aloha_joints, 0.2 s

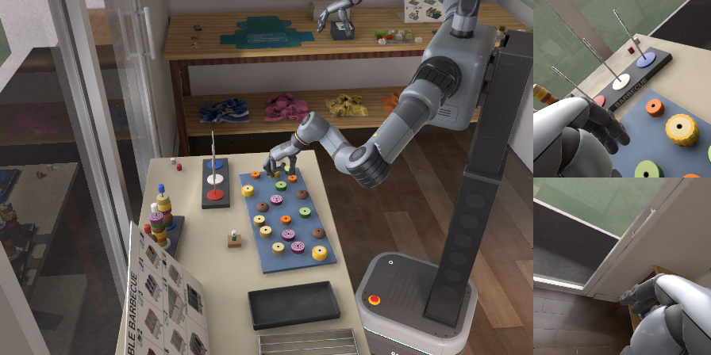R joints 50 92 -32 109 -98 71 -146, 542 -270 393, 0 0 -100, 100 0 0, 96, tips 17 -13 122, 29 106 123, 6 107 125, -18 107 121. L joints 17 65 -53 120 13 -74 93, 504 268 85, 0 0 -100, -89 -45 0, 45, tips 17 -15 124, 26 -76 125, 6 -77 125, -13 -40 66. Torso joints 734. Base. Camera -119 1554 1121, 38 -71 -60, -89 -46 -1
[0.300, 1.134, -0.925, 2.098, 0.223, -1.286, 1.625, 0.46, 0.017, -0.015, 0.124, 0.026, -0.076, 0.125, 0.006, -0.077, 0.125, -0.013, -0.040, 0.066, 0.873, 1.605, -0.553, 1.904, -1.712, 1.245, -2.543, 1.00, 0.017, -0.013, 0.122, 0.029, 0.106, 0.123, 0.006, 0.107, 0.125, -0.018, 0.107, 0.121, 0.734, 0.000, 0.000, 0.000]

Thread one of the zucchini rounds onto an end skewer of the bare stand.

[0.289, 1.111, -0.938, 2.065, 0.195, -1.271, 1.637, 0.46, 0.017, -0.016, 0.124, 0.026, -0.077, 0.125, 0.006, -0.077, 0.125, -0.013, -0.040, 0.067, 0.873, 1.606, -0.553, 1.905, -1.712, 1.245, -2.543, 1.00, 0.017, -0.013, 0.122, 0.029, 0.106, 0.124, 0.006, 0.107, 0.125, -0.018, 0.107, 0.121, 0.734, 0.000, 0.000, 0.000]
